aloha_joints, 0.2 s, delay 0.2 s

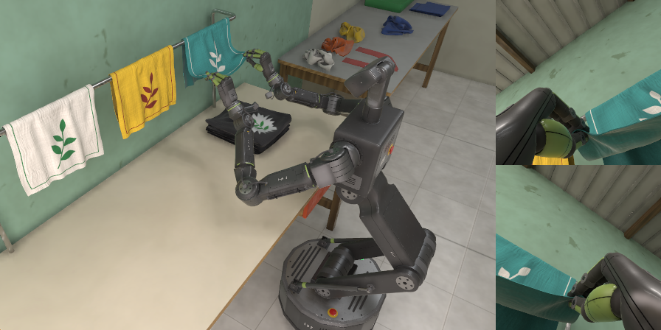R joints 58 30 -50 101 -65 -45 100, 633 -121 1202, 99 10 14, -13 -2 99, 0, tips 15 43 124, 21 50 126, 5 49 126, -13 47 122, -28 49 109. L joints 58 31 -50 101 -65 -44 100, 633 125 1204, 99 -10 14, 14 -2 -99, 0, tips 15 -43 124, 22 -51 126, 5 -47 126, -12 -47 121, -28 -88 110. Torso joints 339. Base. Camera -267 1301 1968, 40 -66 -63, -84 -54 3
[1.013, 0.533, -0.868, 1.762, -1.133, -0.773, 1.747, 0.00, 0.015, -0.043, 0.124, 0.022, -0.051, 0.126, 0.005, -0.047, 0.126, -0.012, -0.047, 0.121, -0.028, -0.088, 0.110, 1.014, 0.523, -0.876, 1.760, -1.131, -0.783, 1.743, 0.00, 0.015, 0.043, 0.124, 0.021, 0.050, 0.126, 0.005, 0.049, 0.126, -0.013, 0.047, 0.122, -0.028, 0.049, 0.109, 0.339, 0.000, 0.000, 0.000]

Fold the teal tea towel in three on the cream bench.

[1.256, 0.592, -0.880, 1.906, -0.504, -0.890, 1.312, 0.00, 0.020, -0.079, 0.103, 0.019, -0.028, 0.115, 0.005, -0.036, 0.119, -0.013, -0.048, 0.122, -0.027, -0.088, 0.110, 1.255, 0.580, -0.880, 1.904, -0.495, -0.899, 1.302, 0.00, 0.020, 0.079, 0.103, 0.019, 0.028, 0.115, 0.005, 0.037, 0.120, -0.013, 0.047, 0.122, -0.027, 0.049, 0.109, 0.338, 0.000, 0.000, 0.000]
